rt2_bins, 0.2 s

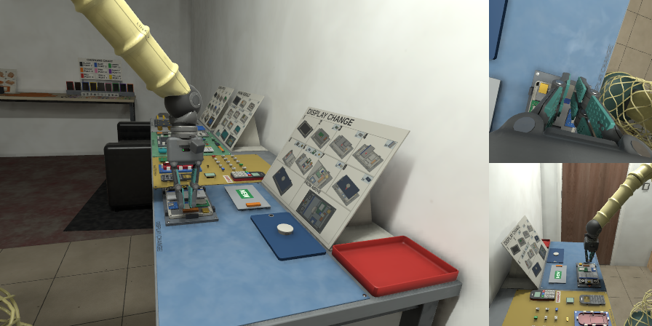R 639 -30 61, 2 -25 -97, -100 -8 0, 13. Base. Camera 613 -692 354, 23 93 -29, 97 -23 5

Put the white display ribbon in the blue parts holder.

0 113 101 126 128 128 128 237 128 128 128
